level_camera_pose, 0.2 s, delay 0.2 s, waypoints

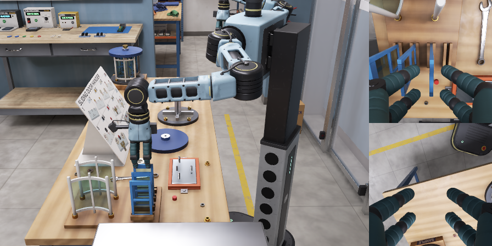R 196 433 1952, -2 100 0, -26 -1 -96, 40, tips 19 -28 131, 19 28 131, -19 28 131, -19 -29 131. L -133 589 959, 0 100 0, 0 0 100, 26, tips 19 21 131, 19 -21 131, -19 -21 131, -19 21 131. Base. Camera 755, 0 44 90, 100 1 0
R549608738498600500474499404040t500500500i500500500m500500500r500500500 L467647490500600500500500600026t500500500i500500500m500500500r500500500 B500500500

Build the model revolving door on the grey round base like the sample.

Ri500501500m500501500r500499500 L467653490500600499500501600011t500492500i500508500m500508500r500493500 B499500500
